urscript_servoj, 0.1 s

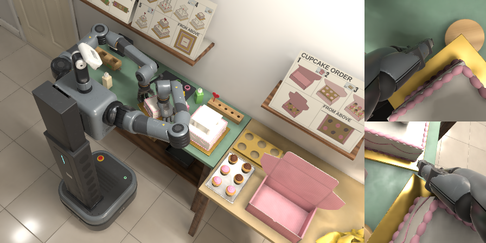R joints 51 104 -52 134 -83 87 -21, 356 -249 112, 19 43 -88, -36 -81 -47, 0, tips 67 95 79, 27 81 105, 6 85 111, -16 79 106. L joints 96 27 -81 100 -81 79 -23, 341 -161 121, -26 -60 -76, -31 -70 65, 0, tips 67 -95 79, 27 -81 104, 6 -85 111, -16 -79 105. Torso joints 572. Base. Camera -583 -895 1632, 51 28 -81, 60 -80 10
servoj([0.8937, 1.8233, -0.9049, 2.3368, -1.4480, 1.5170, -0.3653]) # right
rq_move(255) # right
set_thumb([0.067, 0.095, 0.079]) # right
set_index([0.027, 0.081, 0.105]) # right
set_middle([0.006, 0.085, 0.111]) # right
set_ring([-0.016, 0.079, 0.106]) # right
servoj([1.6835, 0.4761, -1.4084, 1.7368, -1.4140, 1.3736, -0.4053]) # left
rq_move(255) # left
set_thumb([0.067, -0.095, 0.079]) # left
set_index([0.027, -0.081, 0.104]) # left
set_middle([0.006, -0.085, 0.111]) # left
set_ring([-0.016, -0.079, 0.105]) # left
set_torso([0.572])
set_base([0.000, 0.000, 0.0000])

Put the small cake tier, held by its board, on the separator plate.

servoj([0.8953, 1.8217, -0.9039, 2.3373, -1.4481, 1.5213, -0.3631]) # right
set_thumb([0.066, 0.095, 0.079]) # right
set_index([0.027, 0.080, 0.105]) # right
set_ring([-0.016, 0.079, 0.105]) # right
servoj([1.6846, 0.4766, -1.4081, 1.7375, -1.4133, 1.3753, -0.4047]) # left
set_thumb([0.067, -0.096, 0.079]) # left
set_index([0.026, -0.081, 0.105]) # left
set_ring([-0.016, -0.079, 0.106]) # left
set_base([0.000, 0.000, -0.0204])
